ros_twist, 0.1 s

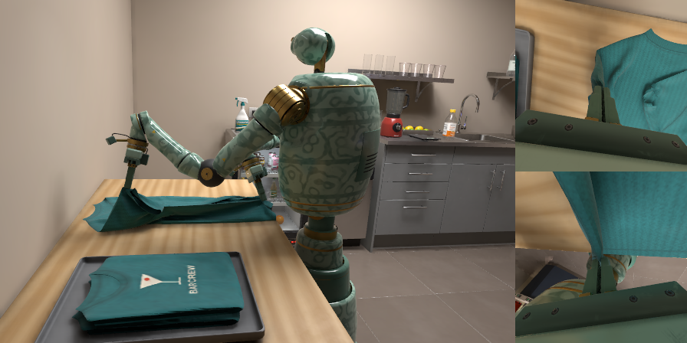R 206 92 80, -49 5 -87, 64 -66 -39, 3. L 500 480 153, 3 28 -96, 69 -70 -18, 2. Base. Camera -522 1274 523, 53 -82 -24, -83 -55 5

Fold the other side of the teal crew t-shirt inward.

right_twist: {linear: {x: 0.016, y: -0.015, z: -0.018}, angular: {x: 0.09, y: 0.15, z: 0.02}}
right_gripper: {position: 0.000}
left_twist: {linear: {x: 0.091, y: -0.100, z: 0.101}, angular: {x: 0.15, y: -0.06, z: -0.05}}
left_gripper: {position: 0.000}
cmd_vel: {linear: {x: 0.000, y: 0.000}, angular: {z: 0.00}}
